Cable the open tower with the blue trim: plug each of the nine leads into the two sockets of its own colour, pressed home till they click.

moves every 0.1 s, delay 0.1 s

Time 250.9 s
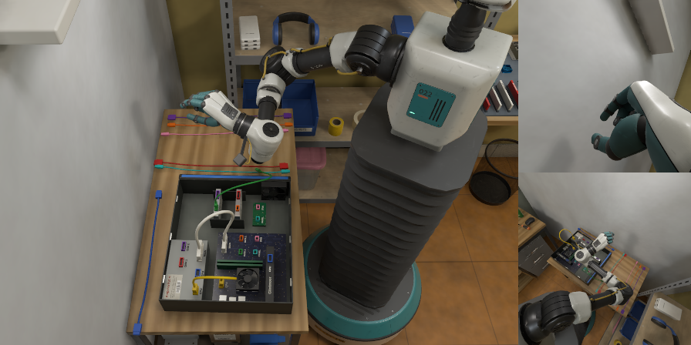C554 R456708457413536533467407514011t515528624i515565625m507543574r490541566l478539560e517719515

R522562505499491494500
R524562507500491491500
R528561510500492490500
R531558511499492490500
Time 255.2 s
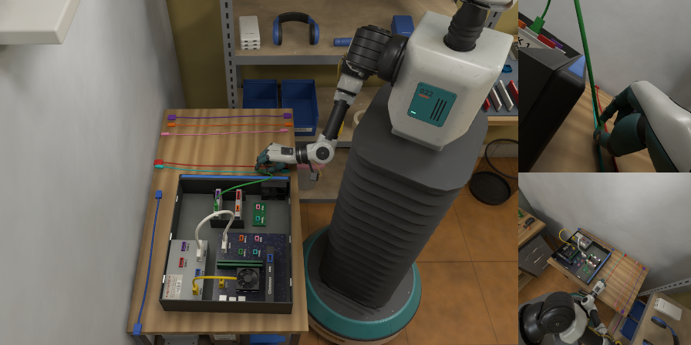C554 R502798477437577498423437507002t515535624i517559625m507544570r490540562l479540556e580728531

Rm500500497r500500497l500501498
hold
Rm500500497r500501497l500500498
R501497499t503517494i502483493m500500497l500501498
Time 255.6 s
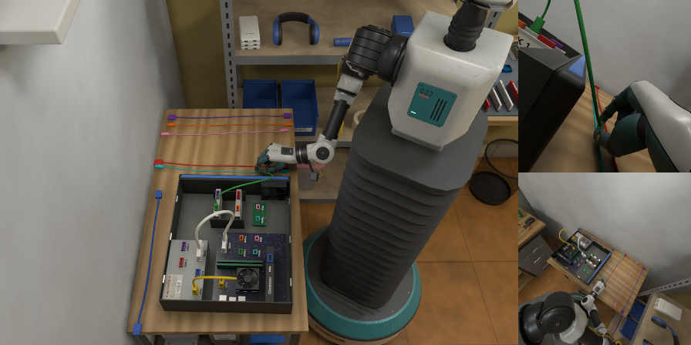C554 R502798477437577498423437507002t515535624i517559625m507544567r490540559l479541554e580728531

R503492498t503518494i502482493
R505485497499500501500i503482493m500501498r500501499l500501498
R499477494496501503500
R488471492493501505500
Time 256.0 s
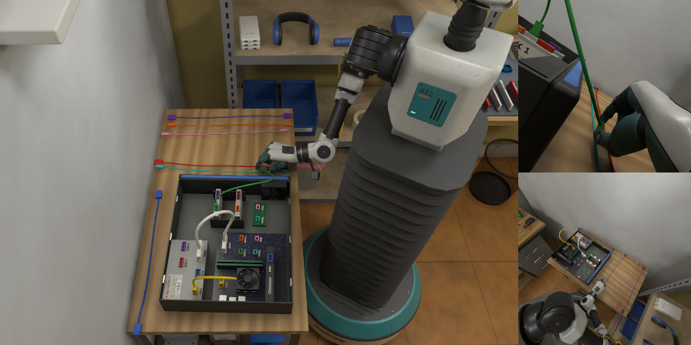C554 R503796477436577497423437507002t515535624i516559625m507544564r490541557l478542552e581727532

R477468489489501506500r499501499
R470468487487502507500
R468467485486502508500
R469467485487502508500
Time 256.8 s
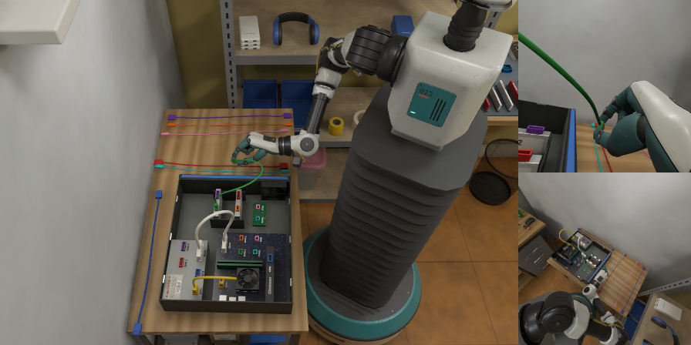C554 R482771467424561477435431532002t515535624i516559625m507545563r490542556l478542551e561724535

R494490495
R499496498499500501500
hold
hold
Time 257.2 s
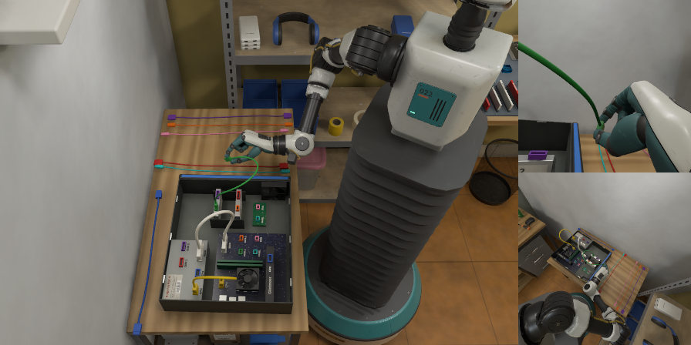C554 R479766465422557474438431536002t515535624i516559625m507545563r490542556l478542551e557724535

R500499498
B501503497
B504510490
B509521480
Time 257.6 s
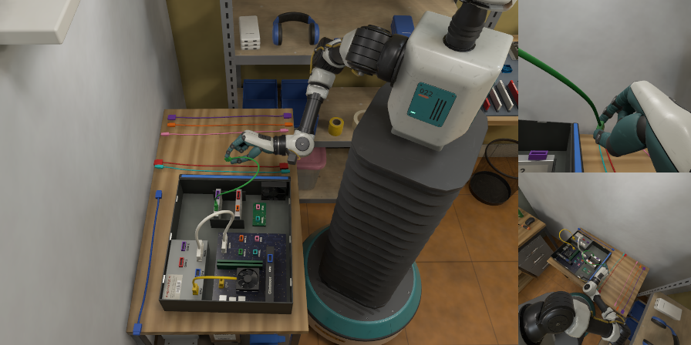C554 R479766465422557474438431536002t515535624i516559625m507545563r490542556l478542551e558724534

Rt504518493r500501500 B514532471
B518541461
B522548454
B526556447
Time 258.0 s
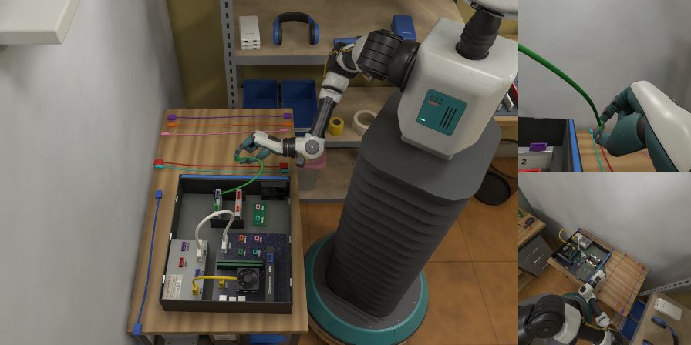C554 R488766465420557480441431541002t516535624i516559625m507545563r490543556l478542551e572725528

B528560443
B529562439
B529563439
B529563440
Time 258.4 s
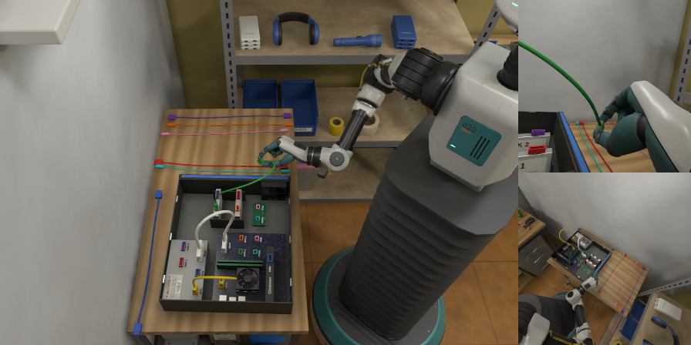C554 R507766462418557493448431550002t516535624i516559625m507545563r490543556l478542551e599724511

B528559443
B526555446
B523549452
B519542460
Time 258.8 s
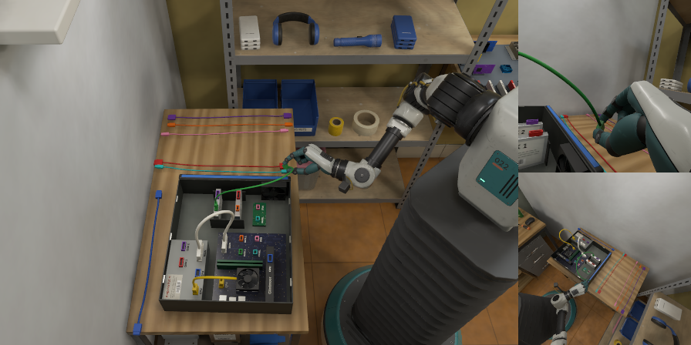C554 R525766456418557507457431558002t516535624i516559625m507545563r490543556l478542551e624724490

B514532469
B509522478
B505512489
hold
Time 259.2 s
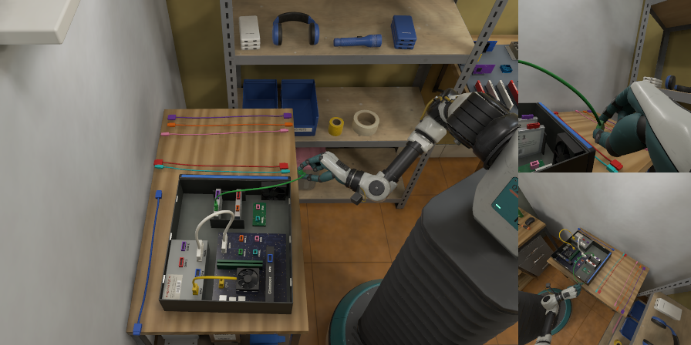C554 R535766451419557515463431562002t516535624i516559625m507545563r490543556l478542551e637724476

hold
hold
hold
hold
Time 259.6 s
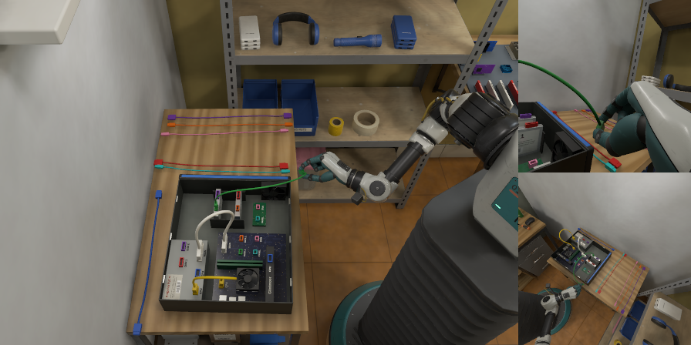C554 R535767452419557515463431562002t516535624i516559625m507545563r490543556l478542551e638724475

R494499498499505501500
R485500502497510501500
R476502503495517501500
R470505500492522501500
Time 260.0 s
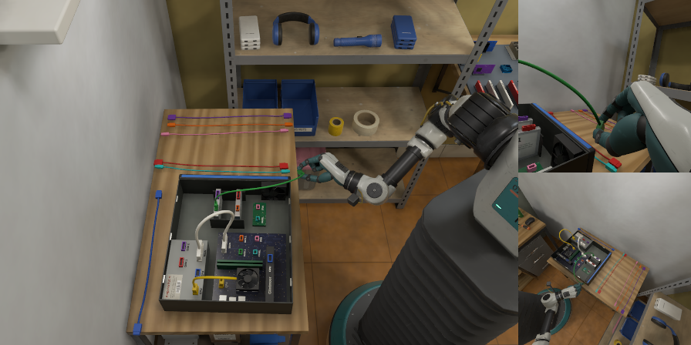C554 R533767452420556519468432566002t516535624i516559625m507545563r490543556l478542551e636728471

R466508492489524499500
R464510483485525496500
R464510471482522492500
R465508461480519490500
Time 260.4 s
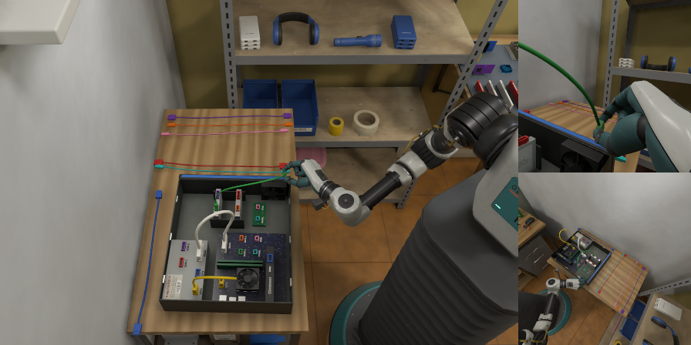C554 R520770451430562535491443582002t516535624i516559625m507545563r490543556l478542551e624744452

R468504455481514490500
R471500453482510490500t502517494i503481493
R474496452483506490500
R477493451484503490500
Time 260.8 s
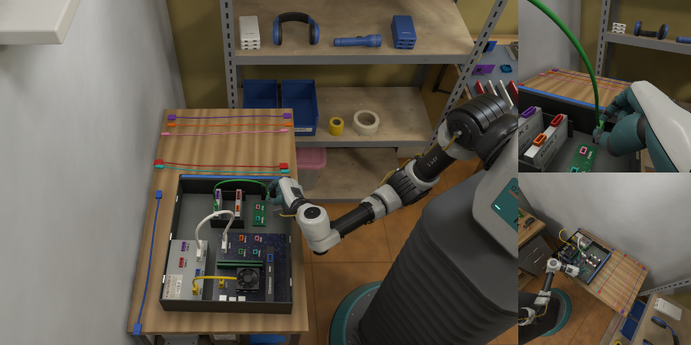C554 R507774433447580530505468595002t516535624i516559625m507545563r490543556l478542551e604751427

R479490451485501491500
R481488452486499492500
R482490455487498493500
R484495461489498494500
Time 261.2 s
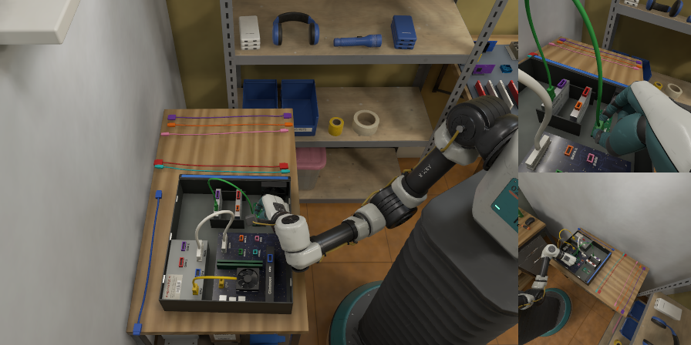C554 R499771412460591513504488599002t516535624i517559625m507545563r490543556l478542551e590749409

R488504474493498496500
R492511487496499498500
R497510497
R499503500
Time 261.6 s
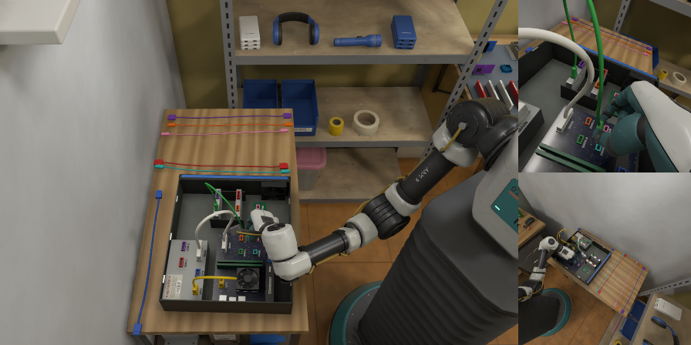C554 R494773400466594501501499600002t516535624i517559625m507545563r490543556l478542551e584745400

hold
hold
hold
hold
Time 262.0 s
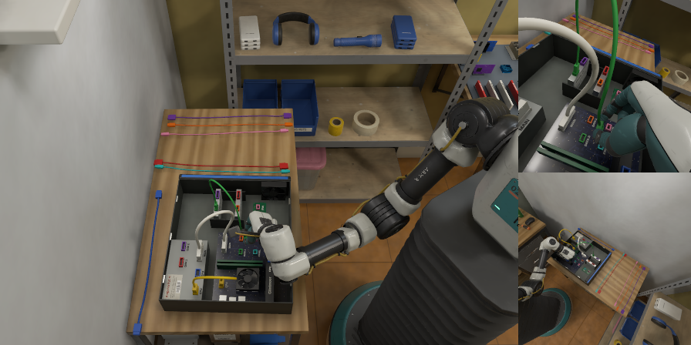C554 R493775400466594501501500600002t516535624i517559625m507545563r490543556l478542551e584745401

R502498500
R502497501
hold
hold
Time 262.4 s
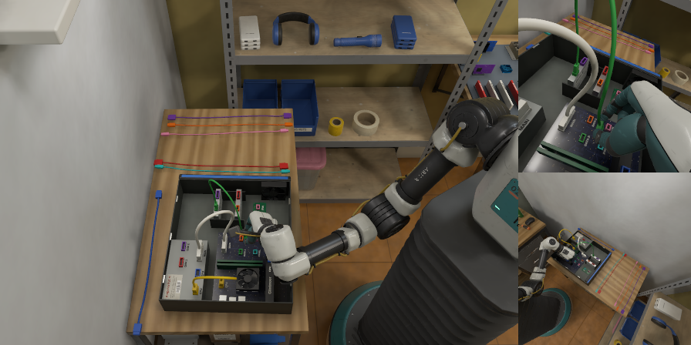C554 R493774400466594501501500600002t516535624i517559625m507545563r490543556l478542551e584745401

hold
R501508500
R500518500500500501500
R500524500499500502500
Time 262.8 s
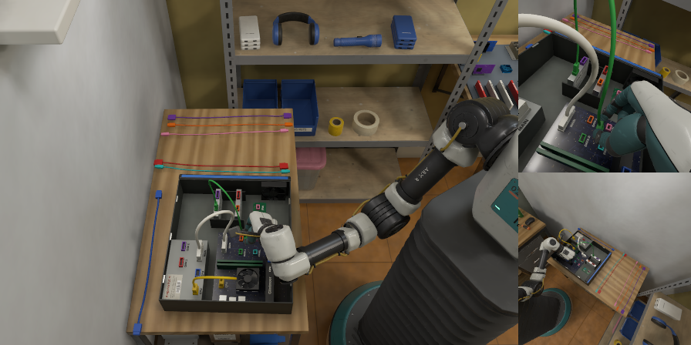C554 R493777401466594501502499600002t516535624i517559625m507545563r490543556l478542551e584745401

R500523500499500503500
R500523501500500503500
R500521500500500503500
R500515500
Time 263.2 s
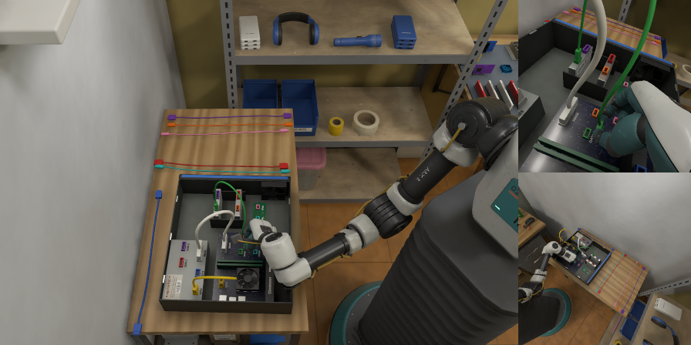C554 R492787401462593501502500600002t516535624i517559625m507545563r490543556l478542551e586746402

R501508500
hold
hold
hold
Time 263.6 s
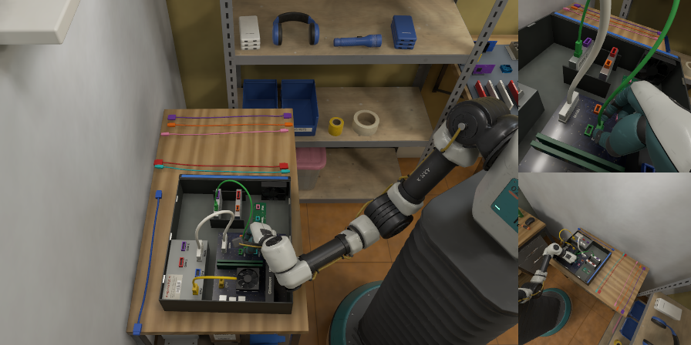C554 R492791401461592500502500600002t516535624i517559625m507545563r490543556l478542551e586746402

R491500500499500500500
R483501500
R485500499499500500500
R495499499
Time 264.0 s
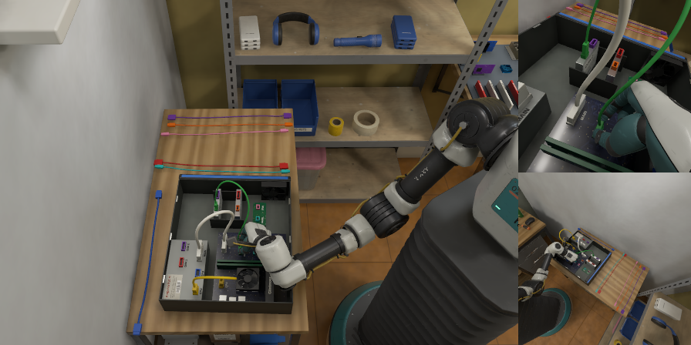C554 R488791401461592499502501600002t516535624i517559625m507545563r490543556l478542551e583745401

hold
hold
hold
Rt503517494i502481492
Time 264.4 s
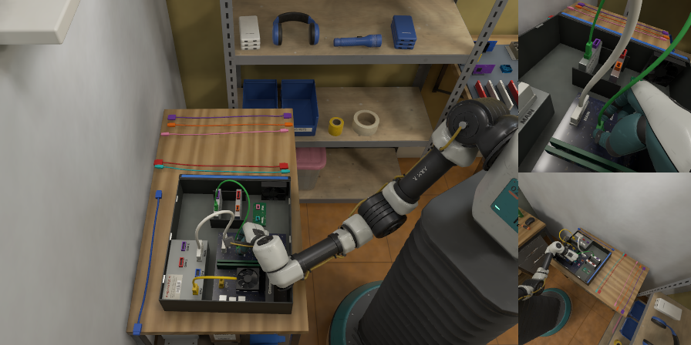C554 R487791401461592499502502600002t516535624i517559625m507545563r490543556l478542551e582744401

R501499499
R501501499
R501502499
R501502500
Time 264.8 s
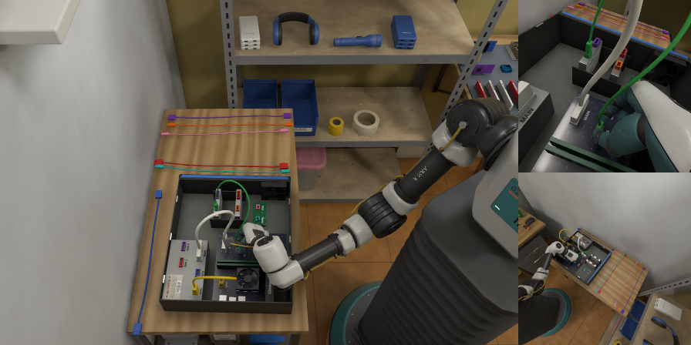C554 R487792401461592499502502600002t517535624i516559625m507545563r490543556l478542551e582744401

R502503500
R502504500
R503505499
R505504499
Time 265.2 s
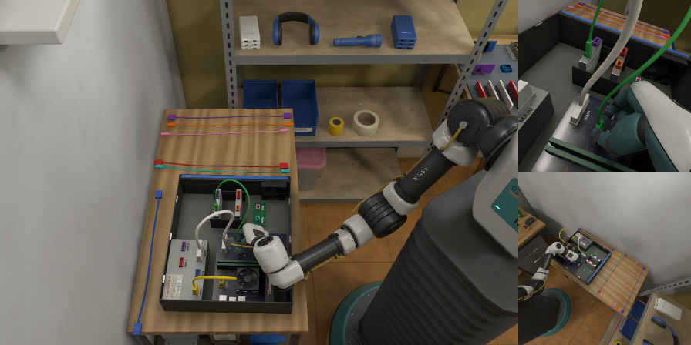C554 R487793401461592499502502600002t519535624i516559625m507545563r490543556l478542551e582744401

R506504499t499517494
R506504498
R505505498
Rt497517494
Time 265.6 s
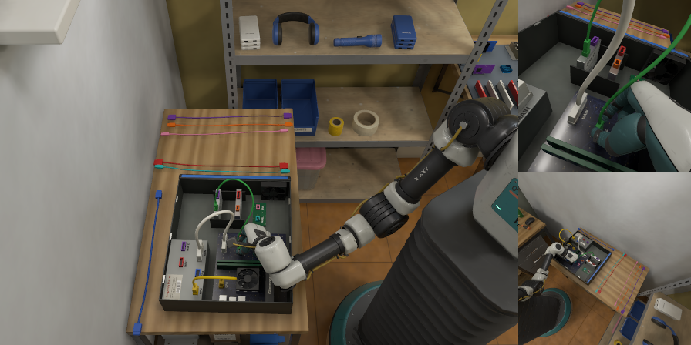C554 R488793401460592499502502600002t519535624i516559625m507545563r490543556l478542551e583744401

hold
hold
hold
R503502499
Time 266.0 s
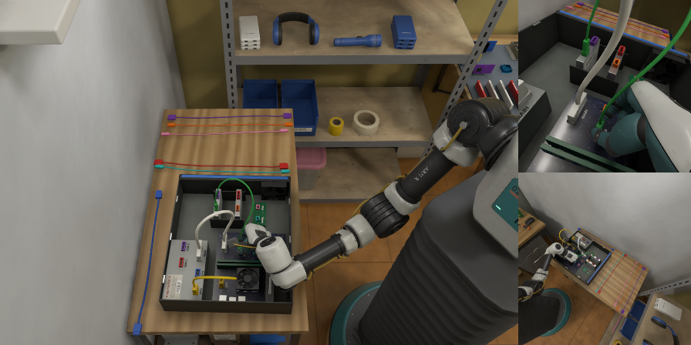C554 R488793401460592499502502600002t519535624i516559625m507545563r490543556l478542551e583745401

R503499499t496516494
R502497499
R502495499
R504496499
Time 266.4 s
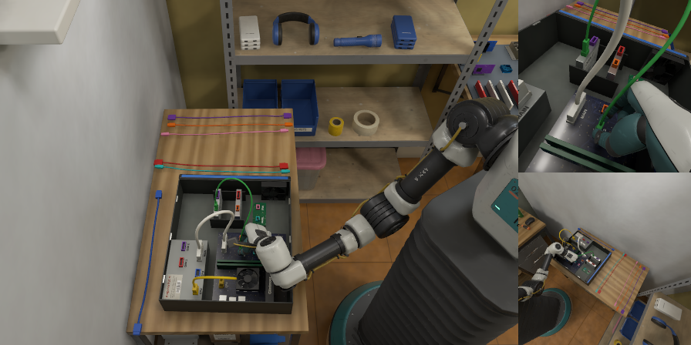C554 R489792401461592499502502600002t516535624i516559625m507545563r490543556l478542551e583745401

R506497500
Rt503517494i504481492
hold
hold
